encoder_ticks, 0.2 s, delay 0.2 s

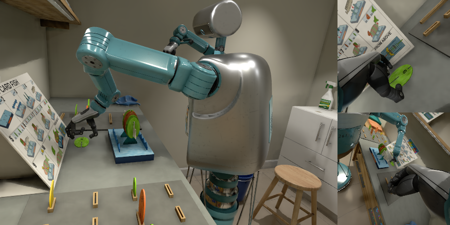R joints 126 62 -85 100 129 -83 -34, 451 -238 317, 0 0 -100, 17 99 0, 0, tips 16 43 125, 24 54 125, 6 51 126. L joints -59 144 43 108 60 -73 129, 539 294 19, -2 3 -100, -66 -75 -1, 36, tips 15 -12 111, 15 -82 113, 6 -44 74. Torso joints 222. Base. Camera -133 860 399, 43 -86 -28, -88 -47 9
3481,2752,1086,3187,3515,1098,1657,0,16,43,125,24,54,125,6,51,126,1377,3681,2532,3282,2734,1215,3512,36,15,-12,111,15,-82,113,6,-44,74,222,0,0,2048

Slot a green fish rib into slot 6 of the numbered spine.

3481,2752,1086,3187,3514,1099,1657,0,15,46,123,23,52,125,7,49,125,1384,3640,2513,3320,2689,1226,3537,36,15,-12,112,15,-83,113,6,-44,74,222,0,0,2048
